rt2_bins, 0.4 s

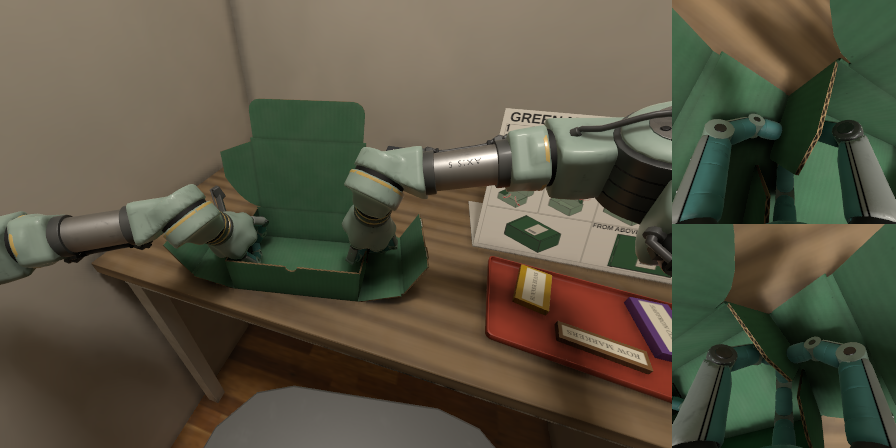R 544 18 836, 38 6 -92, -79 -50 -35, 0, tips 0 -7 132, 11 5 132, -4 2 132. L 549 259 814, 61 -8 -79, 65 -52 56, 0, tips 0 8 131, 10 -5 133, -5 -1 131. Base. Head 8 38. Camera 109 14 1249, 77 11 -63, 14 -99 0

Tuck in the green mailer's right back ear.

0 124 133 122 128 128 128 233 128 128 128 128 128 128 128 128 128 129 128 129 128 128 128 255 128 141 138 148 117 146 111 120 145 128 128 128 128 128
